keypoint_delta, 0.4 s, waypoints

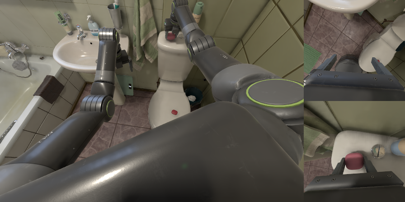R 127 488 748, -4 94 34, 99 0 11, 54. L -173 509 450, 0 100 0, 92 0 40, 110. Camera 1364, 0 88 47, 100 0 0

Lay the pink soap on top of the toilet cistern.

R501504499504500501495500500 L500500500500500500500500500
